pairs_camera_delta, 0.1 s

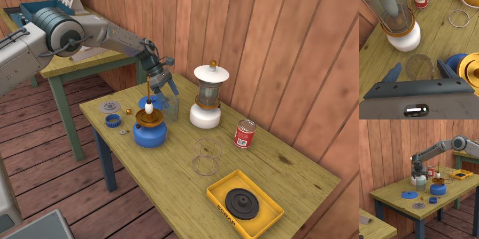R -35 -88 986, 46 80 39, -35 57 -74, 95. Base. Camera 661, 5 -77 -63

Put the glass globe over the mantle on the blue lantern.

position x=-2 y=+13 z=+11 | base forward=+0 left=+0 turn_left=+0.0
